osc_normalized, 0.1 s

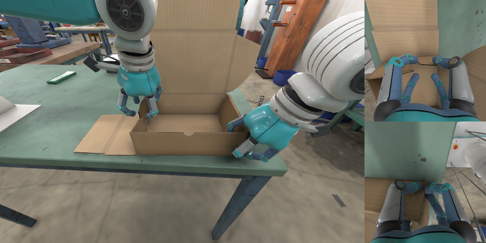R 354 -130 25, 18 25 -95, -68 73 6, 13, tips 0 -17 120, 7 0 116, 0 9 117, -23 0 121. L 452 102 72, 27 17 -95, 69 65 31, 43, tips 0 28 123, 28 0 123, 0 -28 123, -28 0 123. Base. Head 0 40. Camera 161 0 268, 77 0 -64, 0 -100 0

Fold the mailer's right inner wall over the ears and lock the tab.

[0.000, 0.000, 0.000, 0.000, 0.000, 0.000, 0.99, 0.000, -0.012, 0.009, 0.009, -0.003, 0.009, 0.000, 0.013, 0.008, -0.018, -0.003, 0.020, -0.042, -0.062, 0.082, -0.009, 0.005, -0.001, 0.47, 0.000, -0.017, 0.000, -0.015, 0.000, 0.000, 0.000, 0.018, 0.000, 0.018, 0.000, 0.000, 0.000, 0.000, 0.000, 0.000, 0.000]
